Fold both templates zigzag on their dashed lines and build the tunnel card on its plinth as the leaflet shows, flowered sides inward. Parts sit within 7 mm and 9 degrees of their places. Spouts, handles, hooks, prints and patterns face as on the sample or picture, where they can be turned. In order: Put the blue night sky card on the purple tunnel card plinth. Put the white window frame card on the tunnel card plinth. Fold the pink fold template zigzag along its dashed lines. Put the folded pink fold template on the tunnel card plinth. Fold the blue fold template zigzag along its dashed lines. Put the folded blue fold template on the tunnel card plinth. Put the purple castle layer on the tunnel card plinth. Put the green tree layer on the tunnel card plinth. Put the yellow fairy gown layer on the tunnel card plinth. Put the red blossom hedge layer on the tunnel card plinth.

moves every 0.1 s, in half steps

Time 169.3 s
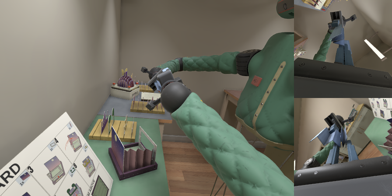C520 R520547430505499400439579496030e572543598 L522538415495501600450413498000e590567257

R506510501502500464500
R508510499502500464512
R510510499501500466500e492488497
R514510499503500468513e494486499
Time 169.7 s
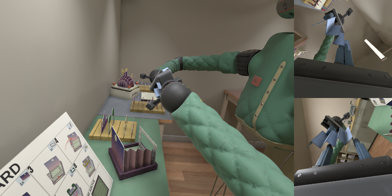C520 R521550430505499400462593497059e572541598 L522538415495501600450413498000e590567257

R514506501503500472500e496494498
R512504501502500480511e496498498
R506504501e494502495
R504504498500500502505e493506493
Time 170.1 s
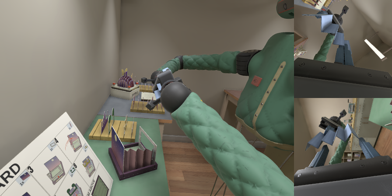C520 R523551430505499400477597498083e573539599 L522538415495501600450413499000e590567257

R504502498499500508500
R504502502499500508500
R503500512
R501498526500500502460
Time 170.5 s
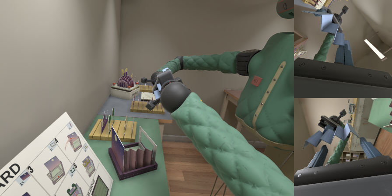C520 R523552431505499400473596498088e574540600 L522538415495501600450413499000e590567257

R501498552500500502460 L502502500496504504500
R498498576500500500460 L500508502489508507500
R497498588500500500469 L494516503480516514500e467484513
R497498586 L490522501474522519500
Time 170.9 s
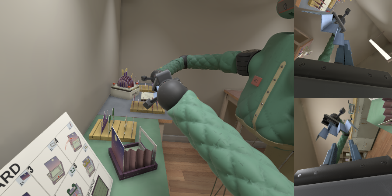C520 R523552445504499400472596498030e586538607 L521540415501508600455411508000e587564258

R498498562 L488528499469526525500
R498498538 L486534499465528527500
R500498516 L484534496463530526500
L484532494465530527500
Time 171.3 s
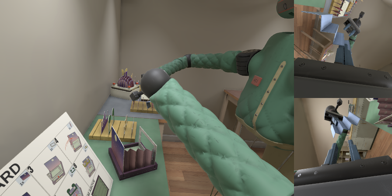C520 R522553455504499400472596498030e593536611 L518547415517534593477410537000e576559263

L486530495465528527500
L486532495465528527500
L484530494465528527500e442462536
L483532492465528527500
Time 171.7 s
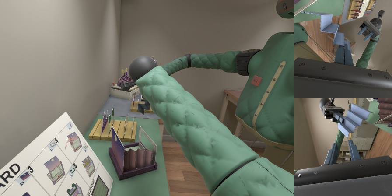C520 R522553455505499400472596498030e594536611 L514554415526559576504420560000e565552269

L483530490465528527500
L481532492463530528500
L479530492463528528500
L479528492465528527500
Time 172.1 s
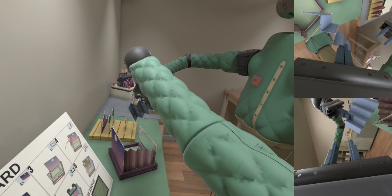C520 R522553455505499400472596498030e594536611 L509562413526581552533442574000e555544277

L479528490465528527500
L479526490465528527500
L479526490465530527500
L477524490467528527500e464464539
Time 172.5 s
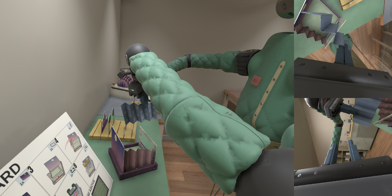C520 R522553455505499400472596498030e593536611 L504568412517595525558470576000e547537285

L477522490467526527500
L479520492469524525500
L484516494476520518500
L490508495485512511500
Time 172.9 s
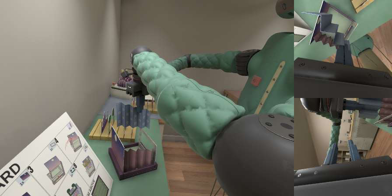C520 R522553455505499400472596498030e593536611 L499573410503600503574496568000e541530291

L498502496493506505500
hold
hold
L502496498
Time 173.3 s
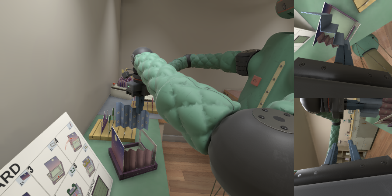C520 R522552455505499400472596498030e593536611 L499573410500600500575500566000e541530292

hold
hold
L502514498
L502534498
L502562498500502500500
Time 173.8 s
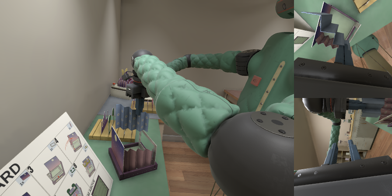C520 R522553455504499400472596498030e593536611 L499577410500600500575500566000e541532292

L502584498
L502598498502502500500
L502596498502502502500
L500582500500500502500
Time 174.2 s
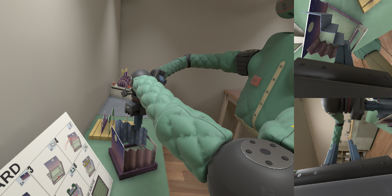C520 R522553455504499400472596498030e593536611 L498597410500600500576500564000e543542292

L500564504500494502500
L495542514500480500500
L492522521500470500500
L489510525500468500500
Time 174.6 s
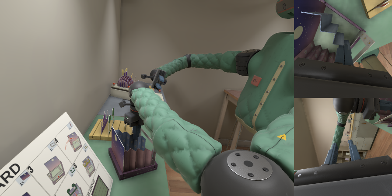C520 R522552455504499400472596498030e593536611 L497607412500600500570500571000e542547295

L488504521500470500500
L488500521502472500500
L488498523502474502500
L488498521500476502500
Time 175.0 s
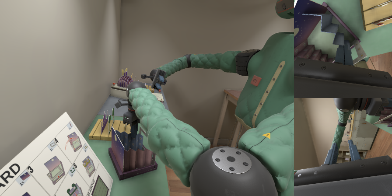C520 R522553455505499400472596498030e593536611 L494608418500600500551500586000e539550300

L490498519500478500500
L495500514500486500500
L497500508500492500500
hold
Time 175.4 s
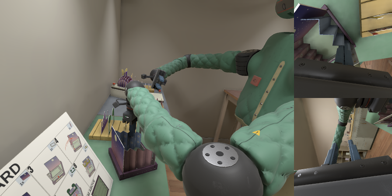C520 R522553455505499400472596498030e593536611 L492609422500600500541500591000e538551304

L502498500502498500500
hold
hold
R500498498500498500492 L502498498500498500513
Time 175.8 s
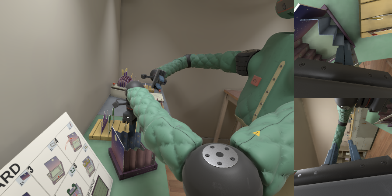C520 R522552455505499400472596498030e593536611 L492609422500600500540500592000e538551304

R494502497506496505500 L502498498500486500500
R484510496511492509500 L502498498500474500500
R466522497520486516500e444478474 L502496498500468500500
R450534495530478523500 L502496498500470500500
